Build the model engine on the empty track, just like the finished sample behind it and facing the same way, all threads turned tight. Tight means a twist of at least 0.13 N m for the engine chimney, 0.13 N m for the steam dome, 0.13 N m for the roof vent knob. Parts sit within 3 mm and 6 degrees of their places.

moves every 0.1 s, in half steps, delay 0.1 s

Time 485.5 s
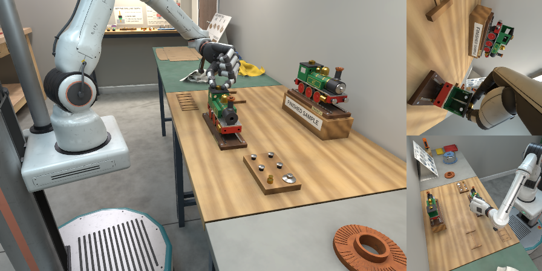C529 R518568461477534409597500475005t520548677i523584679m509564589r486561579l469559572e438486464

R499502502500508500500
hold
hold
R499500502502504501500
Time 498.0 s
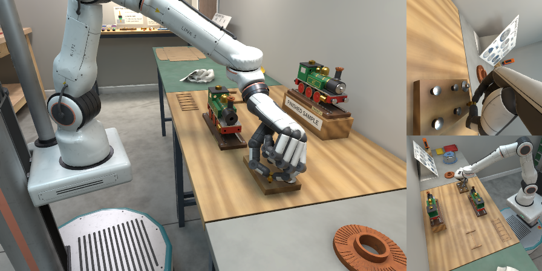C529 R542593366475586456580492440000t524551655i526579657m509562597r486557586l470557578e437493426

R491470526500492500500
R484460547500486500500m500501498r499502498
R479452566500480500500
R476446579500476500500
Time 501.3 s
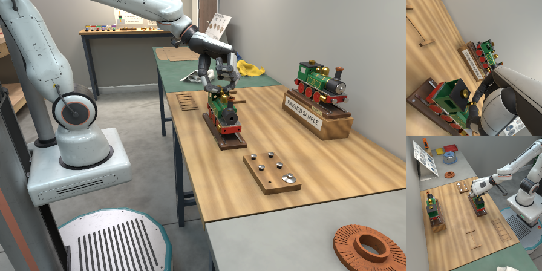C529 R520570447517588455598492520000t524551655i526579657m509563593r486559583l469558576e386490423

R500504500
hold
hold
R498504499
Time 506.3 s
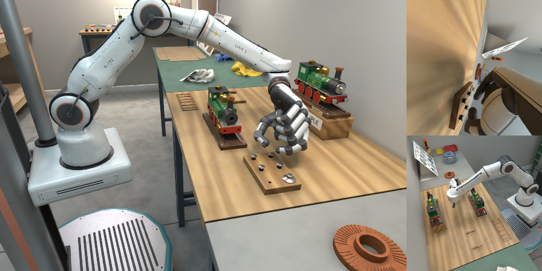C529 R548590393438550440569497427010t524544655i525590656m509561605r486557594l470555584e468514441

hold
hold
hold
R497510500500500497500
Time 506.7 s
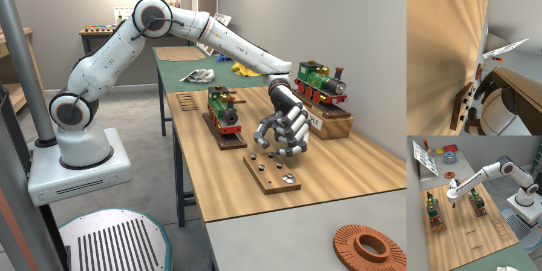C529 R548590393438550439569498428010t524544655i525590656m509561605r486557594l470555584e469514441

R497524500
R497524500
R498516499
R498508499
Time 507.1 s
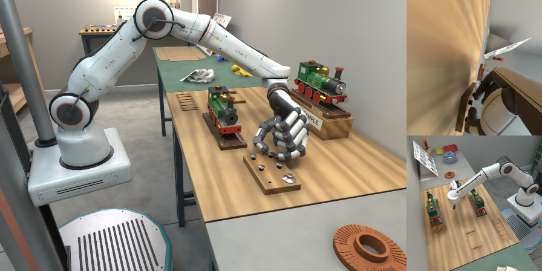C529 R548594393438550439569497427010t524544655i525590656m509561605r486557594l470555584e470515441

hold
Rt501500500
R497500500
Rt502500500
hold
hold
R497502500t503500501
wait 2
Rt502504500i501495500
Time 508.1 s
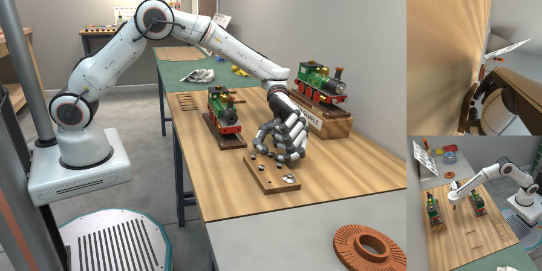C529 R548595393439550439569497428009t523545654i525590656m509561605r486557594l470555584e470515441

R498502499t501504500
Ri500495500
Rt501503500i500495500
Ri500495500
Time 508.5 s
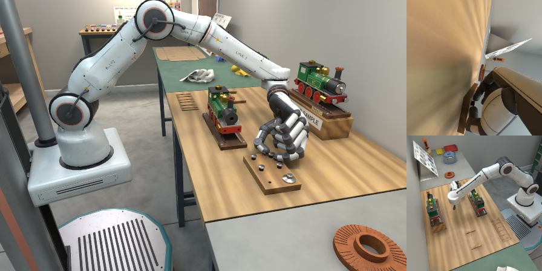C529 R548595393439550439569497428004t523548655i525585657m509561605r486557594l470555584e470516441

Rt502503500i501494500
Rt501500500i501494499
Rt501500499i500498498
Rt501501499i500498498m500500497r500501497l500501497
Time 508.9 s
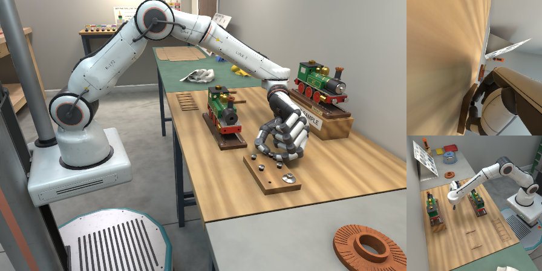C529 R548595393439550439569496428002t523548655i525583658m509561605r486557594l470555584e470515441

Rt501503499i500497498m500500496r500500496
R496498502m500500496r500500496l500500496
R497490500t501502500m500500496r500501496l500500497
R497482500
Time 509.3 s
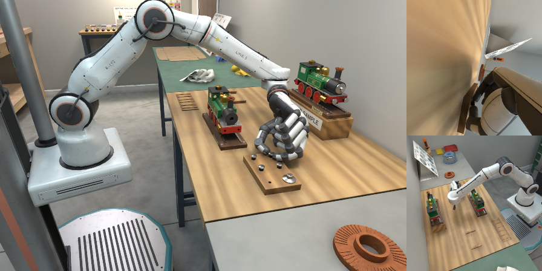C529 R548595393438550439569497428002t524549654i525582657m509562600r486557589l469556580e470515441

R498476499
R497476500501498498500
R496476502503498497500
R495476503508494494500
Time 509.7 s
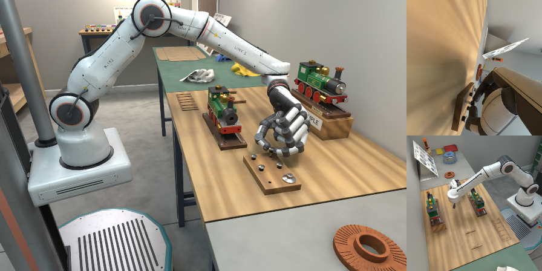C529 R548590393439551439569497428002t524549655i526582657m509562598r486558588l469556579e469514441

R491476505516488490500
R486472507522484487500t500503499m500501499r500501498l501501499
R484470507526482485500
R485470508527480483500
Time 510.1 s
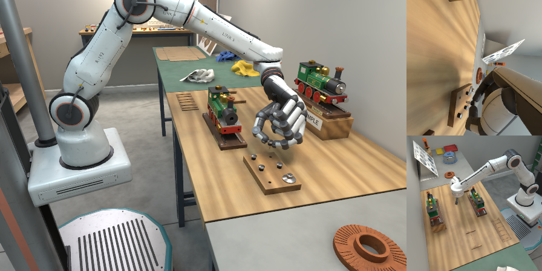C529 R546585394451564441577500436002t524549655i526582657m509562597r486559586l470557578e455502438

R484470510527480483500
R484470510527480483500
R484470507527480483500
R483470504528480485500
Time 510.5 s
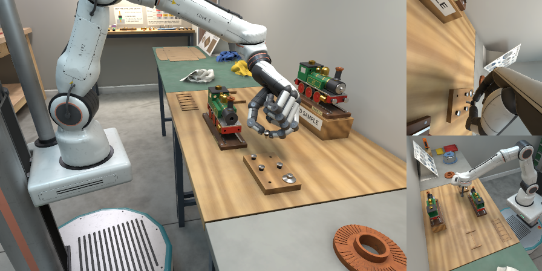C529 R545581397466578448585502448002t524549655i526582657m509562597r486559586l470557578e441495435

R485472506530480483500
R485472506528482482500
R484470507527482483500
R485472506527480483500
